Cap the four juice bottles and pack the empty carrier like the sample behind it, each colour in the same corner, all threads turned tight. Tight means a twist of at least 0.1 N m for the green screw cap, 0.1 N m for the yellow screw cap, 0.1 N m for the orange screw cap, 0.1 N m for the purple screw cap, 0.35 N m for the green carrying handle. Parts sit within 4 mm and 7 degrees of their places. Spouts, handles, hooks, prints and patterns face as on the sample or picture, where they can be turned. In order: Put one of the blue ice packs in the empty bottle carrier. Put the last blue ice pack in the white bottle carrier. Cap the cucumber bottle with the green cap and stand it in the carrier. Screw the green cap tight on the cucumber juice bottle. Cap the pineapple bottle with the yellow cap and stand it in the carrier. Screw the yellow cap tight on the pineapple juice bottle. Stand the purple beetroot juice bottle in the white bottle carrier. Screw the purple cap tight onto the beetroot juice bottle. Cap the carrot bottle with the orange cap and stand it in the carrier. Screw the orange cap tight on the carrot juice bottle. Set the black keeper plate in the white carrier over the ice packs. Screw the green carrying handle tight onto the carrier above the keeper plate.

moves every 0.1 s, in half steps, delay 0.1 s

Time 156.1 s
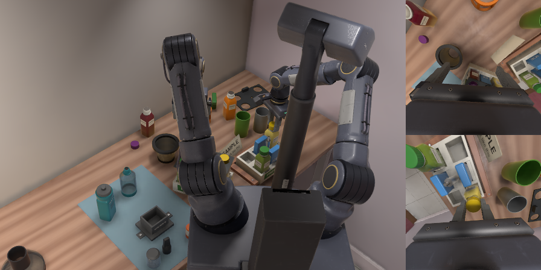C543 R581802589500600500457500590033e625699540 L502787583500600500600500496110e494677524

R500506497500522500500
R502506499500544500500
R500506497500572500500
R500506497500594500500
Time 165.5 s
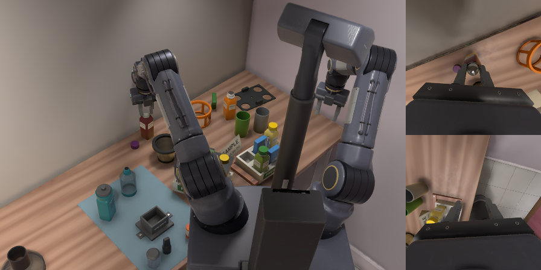C543 R629787590500600500588500452058e629683526 L458804608496599514595500530037e479700539

L500498497501500502535
L502498499500500500500
hold
hold
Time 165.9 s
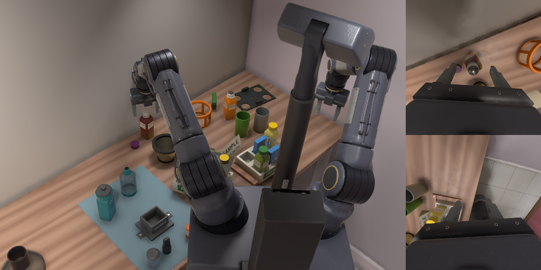C543 R629787590500600500588500452058e629683526 L458804608495599514595500530079e479700538

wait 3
L500496497
hold
L500496497493500498500
L500496497485500494500
L502498496482500494500
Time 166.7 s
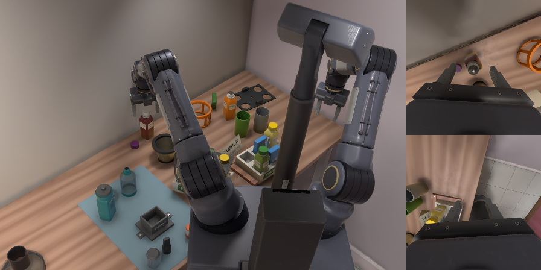C543 R629787590500600500588500452058e629683526 L457804608496599512595500530079e479701539

L501500494482500494500
L499502496489500496500
L499504498
L502502499
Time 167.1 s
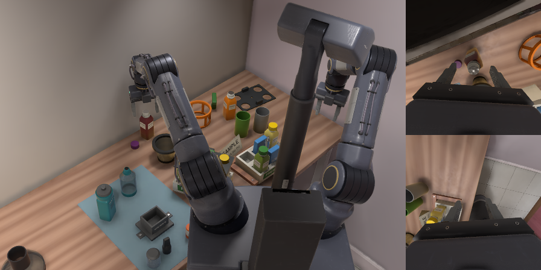C543 R629787590500600500588500452058e629683526 L457804608500600500595500530079e478706542

hold
hold
L502498499
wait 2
L500498497500500500460
L500498497500500500460
L500498497500500500460
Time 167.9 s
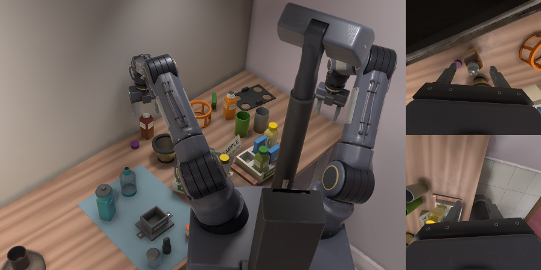C543 R629787590500600500588500452058e629683525 L457804608500600500595500530079e479707542

hold
L502498499500500500460
L502498499500500500466
hold
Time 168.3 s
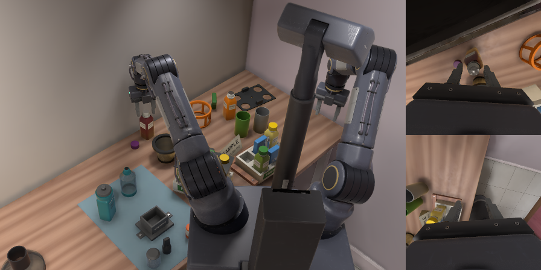C543 R629787590500600500588500452058e629683526 L457804608500600500595500530042e479707542

hold
hold
hold
L500492497
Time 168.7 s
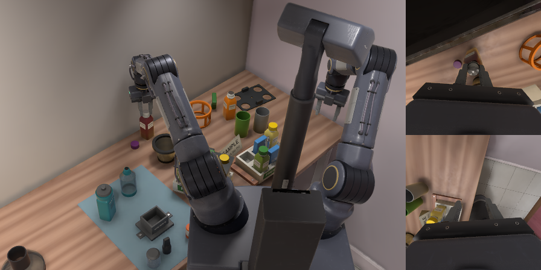C543 R629787590500600500588500452058e629683526 L457804608500600500595500530026e479707542

L500480497500500500495
L502454499
L502428499
L506402495
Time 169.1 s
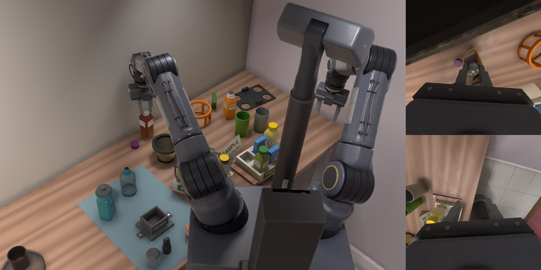C543 R629787590501600500588500452058e629683525 L457800608500600500595500530026e479705541

L516384492500502500500
L540386483500504500500
L568402473500504500500
L592430464498504501500
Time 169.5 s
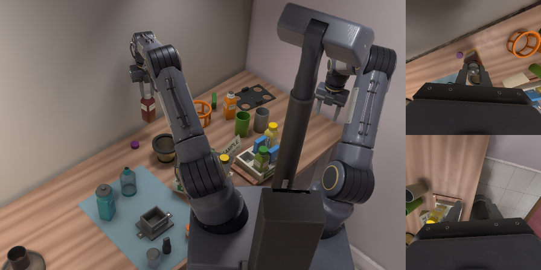C543 R629787590501600500588500452058e629683525 L462777606500600500596500529026e482692534

L609456457500504500500
L616482452500504500500
L620492451500504500500
L618496452499506498500
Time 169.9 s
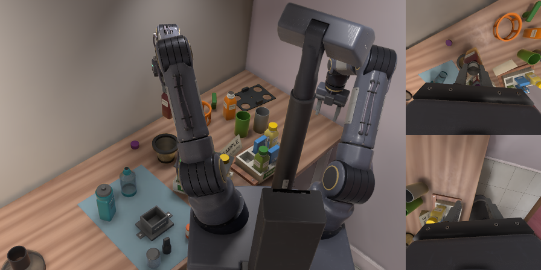C543 R629787590500600500588500452058e629683526 L484767597500600500597500526026e490679524

L621498452499506498500
L620498451500504500500
L622498450500504500500
L618498452499504498500
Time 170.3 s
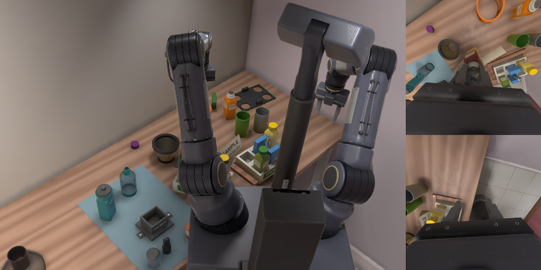C543 R629787590500600500588500452058e629683526 L511767587499600500598501522026e498672518

L617498453499504498500
L620500451500506500500
L618504452
L607512457500504500500
